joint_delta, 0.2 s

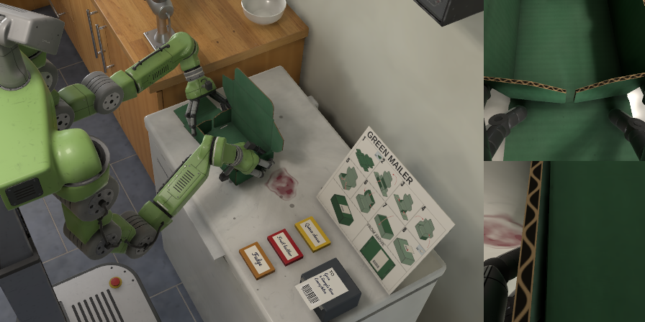R joints -18 -3 29 86 14 -80 -56, 626 -54 36, 70 8 -71, -12 99 0, 26, tips 19 -12 147, 18 30 147, -18 20 147, -18 -12 147. L joints 16 8 56 30 86 -124 36, 570 161 27, 6 -68 -73, -100 -7 -1, 126, tips 17 78 145, 18 -71 148, -18 -45 145, -18 53 143. Torso joints 702. Base. Camera -55 -1093 1623, 31 53 -79, 88 -48 2

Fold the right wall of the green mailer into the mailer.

R499505499495500500501478t500512495i500482495m500483494r500515493 L498504475499490515476493t499493503i500503501m500502502r500499501 T499 B500500500
